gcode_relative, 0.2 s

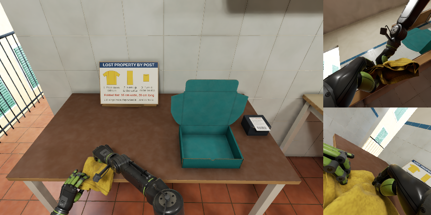R 650 15 819, 32 38 -87, 56 66 49, 0, tips 14 50 121, 22 51 126, 3 48 125, -13 47 122, -28 49 109. L 545 42 800, 89 -36 -27, -25 10 -96, 5, tips 18 -47 117, 21 -67 124, 4 -67 123, -13 -71 122, -28 -101 104. Base. Camera 86 -319 1572, 80 1 -60, 1 -100 -1

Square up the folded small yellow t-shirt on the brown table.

T2 G91 G1 X-0.6 Y-0.8 Z1.0 A0.0 B0.0 C0.0 S21.0
T2 M100 (thumb) -2.7 24.9 8.6
T2 M100 (index) 0.4 -14.4 4.0
T2 M100 (middle) -0.1 -8.0 3.3
T2 M100 (ring) 0.5 -3.9 0.1
T2 M100 (little) 1.5 16.8 3.5
